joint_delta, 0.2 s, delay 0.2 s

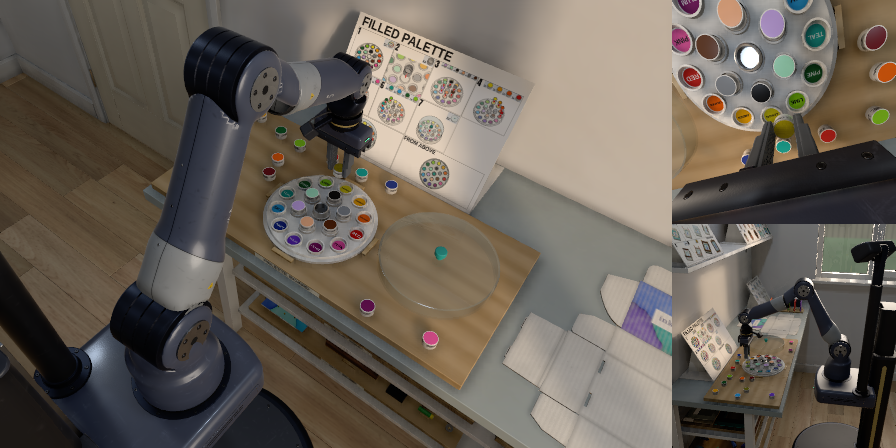R joints -4 38 75 1 66 3, 557 33 92, 0 1 -100, 0 100 1, 26. Torso joints 418. Base. Camera -134 -400 867, 55 34 -76, 58 -81 6

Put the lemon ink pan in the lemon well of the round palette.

R522517518497466479474 B500500500
